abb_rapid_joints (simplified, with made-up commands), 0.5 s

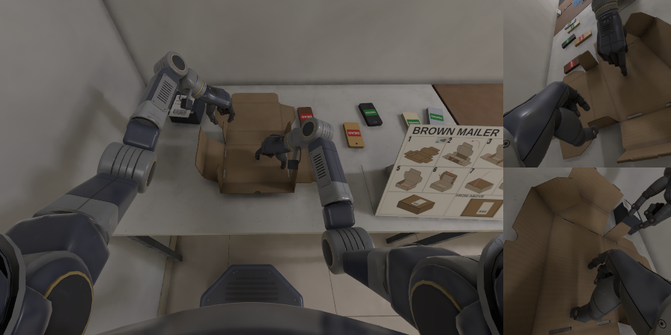R joints -1 25 -5 70 35 -76 -63, 519 -66 16, 1 0 -100, 41 91 0, 55, tips 15 -1 124, 15 95 125, 6 43 74, -10 40 66, -21 39 59. L joints 8 60 -25 33 58 -80 -77, 634 102 106, 0 0 -100, -19 98 0, 18, tips 15 -24 124, 15 -70 125, 7 -43 74, -10 -40 66, -21 -39 60. Torso joints 617. Base. Head 0 59. Camera 99 1 682, 51 0 -86, 0 -100 0
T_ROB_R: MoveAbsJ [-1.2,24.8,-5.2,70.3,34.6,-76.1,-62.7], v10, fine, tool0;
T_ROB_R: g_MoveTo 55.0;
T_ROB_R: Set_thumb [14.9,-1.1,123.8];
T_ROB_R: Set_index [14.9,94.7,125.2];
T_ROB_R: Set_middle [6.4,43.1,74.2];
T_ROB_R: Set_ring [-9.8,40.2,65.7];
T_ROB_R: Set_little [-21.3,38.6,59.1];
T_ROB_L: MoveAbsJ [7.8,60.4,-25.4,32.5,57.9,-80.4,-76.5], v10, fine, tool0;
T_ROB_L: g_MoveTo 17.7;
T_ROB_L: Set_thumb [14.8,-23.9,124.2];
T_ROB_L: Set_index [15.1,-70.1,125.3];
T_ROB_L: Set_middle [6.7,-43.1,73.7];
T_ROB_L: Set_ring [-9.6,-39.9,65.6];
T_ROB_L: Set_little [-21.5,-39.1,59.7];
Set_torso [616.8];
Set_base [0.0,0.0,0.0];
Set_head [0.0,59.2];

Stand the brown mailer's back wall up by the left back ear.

T_ROB_R: MoveAbsJ [-1.0,23.8,-4.9,69.0,35.6,-74.7,-64.1], v20, fine, tool0;
T_ROB_R: g_MoveTo 39.5;
T_ROB_R: Set_thumb [20.9,4.0,125.6];
T_ROB_R: Set_index [15.5,92.8,125.9];
T_ROB_R: Set_middle [6.4,43.1,74.3];
T_ROB_R: Set_ring [-9.9,40.0,65.3];
T_ROB_R: Set_little [-20.8,38.7,58.6];
T_ROB_L: MoveAbsJ [7.0,60.6,-25.0,29.0,58.1,-78.7,-79.1], v40, fine, tool0;
T_ROB_L: g_MoveTo 10.5;
T_ROB_L: Set_thumb [14.8,-28.9,124.3];
T_ROB_L: Set_index [15.1,-65.0,125.3];
T_ROB_L: Set_middle [6.6,-43.1,73.3];
T_ROB_L: Set_ring [-9.6,-39.9,65.7];
T_ROB_L: Set_little [-21.4,-39.3,59.7];
Set_torso [615.9];
Set_base [0.0,-0.1,0.0];
